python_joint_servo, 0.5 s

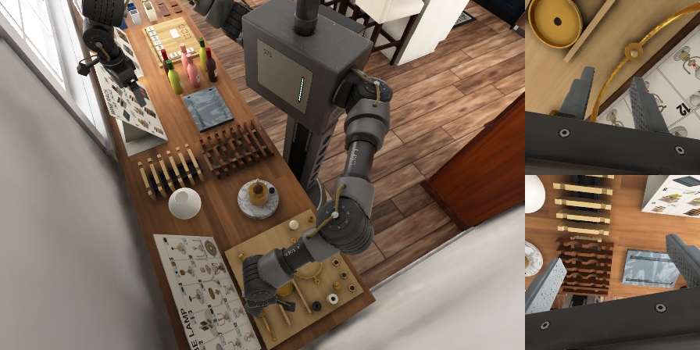R joints 140 40 -129 108 -75 33 149, 483 -344 419, 0 0 -100, 0 -100 0, 110. L joints 92 30 -126 65 -60 15 48, 614 374 109, -1 3 -100, 99 16 -1, 40. Torso joints 822. Base. Camera 678 430 1079, -36 -33 -87, -69 72 0
right.servo_j([2.435, 0.704, -2.260, 1.891, -1.313, 0.570, 2.608])
right.gripper.move(0.110)
left.servo_j([1.607, 0.520, -2.198, 1.131, -1.046, 0.263, 0.835])
left.gripper.move(0.040)
torso.move(0.822)
base.move(0.000, 0.000, 0.000)

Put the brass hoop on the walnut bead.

right.servo_j([2.435, 0.704, -2.260, 1.893, -1.313, 0.570, 2.609])
left.servo_j([1.483, 0.438, -2.195, 0.810, -1.007, 0.374, 0.644])
